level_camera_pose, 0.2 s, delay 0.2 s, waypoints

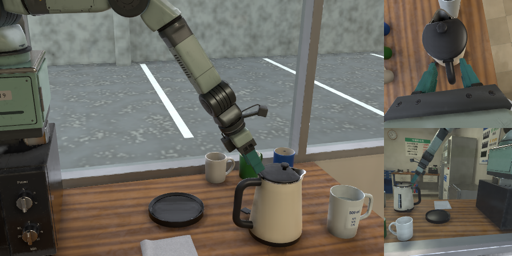R 175 488 1009, 49 87 10, 24 -2 -97, 50. Camera 725, 0 36 93, 100 -1 0
R544622502549587510524498403050

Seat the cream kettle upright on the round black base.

R536628500538592508524499403050
